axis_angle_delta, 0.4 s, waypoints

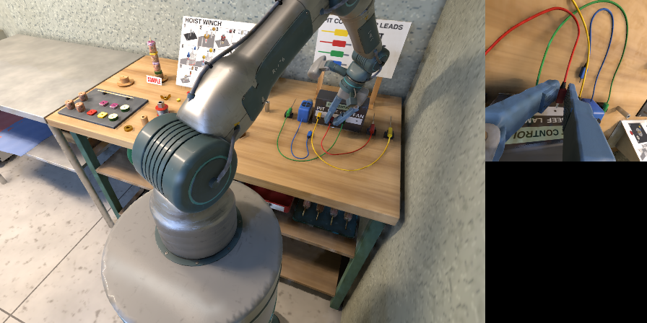R 611 -265 69, 5 28 -96, 17 94 29, 13. Base. Camera -261 -171 643, 71 18 -68, 23 -97 -2

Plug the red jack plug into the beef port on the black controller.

position: 1.1 0.4 -1.4; rotation: 0.48 -0.67 0.56 0.8; gripper: 0.0
base: 0.0 0.0 0.0
